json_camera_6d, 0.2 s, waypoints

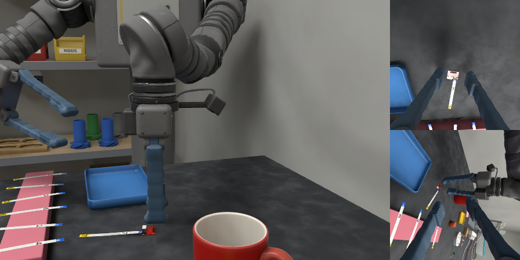R -229 -8 617, 85 47 -26, 40 -88 -27, 44. L -59 117 563, 0 98 20, 8 20 -98, 41. Camera 278, 0 -98 -21
{"right": {"position": [-0.229, -0.008, 0.617], "rotation": [0.350, -0.128, 0.928, 0.400, -0.876, -0.271], "gripper": 0.044}, "left": {"position": [-0.059, 0.117, 0.563], "rotation": [0.997, -0.011, 0.075, 0.076, 0.204, -0.976], "gripper": 0.041}}

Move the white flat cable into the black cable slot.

{"right": {"position": [-0.229, -0.008, 0.618], "rotation": [0.350, -0.127, 0.928, 0.400, -0.876, -0.271], "gripper": 0.044}, "left": {"position": [-0.059, 0.074, 0.553], "rotation": [0.997, -0.011, 0.075, 0.076, 0.204, -0.976], "gripper": 0.044}}
